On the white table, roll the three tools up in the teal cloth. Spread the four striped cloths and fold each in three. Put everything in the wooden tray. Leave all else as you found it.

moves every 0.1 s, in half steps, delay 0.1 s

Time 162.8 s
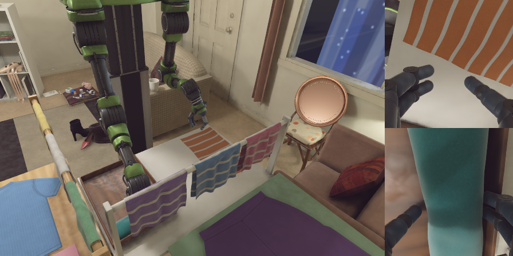C536 R456742409511598486560483422079t500454645i512549647m488549647e420657474 L518705532500600499582499442040t500529645i512472647m488472647e466667619

R497502505i500499500m500499500
hold
hold
hold
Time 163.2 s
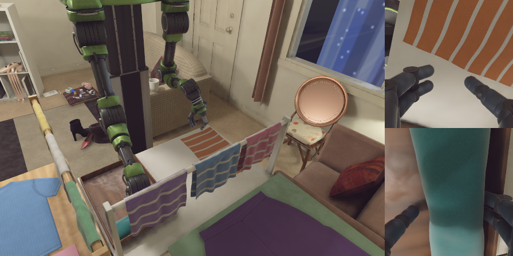C536 R455742409511598486560483422080t500451645i512548646m488548646e420657475 L518705532500600499582499442040t500529645i512472647m488472647e466667619

hold
R500496503499500498500
R498490504496500498500t500499500
R498482504493500495500
R497474505491500495500t500498500i500501500m500501500
R497468505489500493500
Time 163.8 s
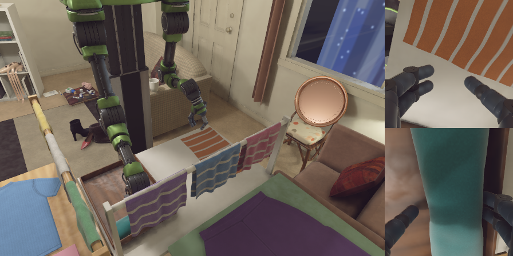C536 R455740410512598484560480422081t500450645i512548646m488548646e418660478 L518705532500600499582499442040t500529645i512472647m488472647e466667619

R495464507488500492500t500499500
R493462508488498489500
R493460511487494487500
R492458519484488487500
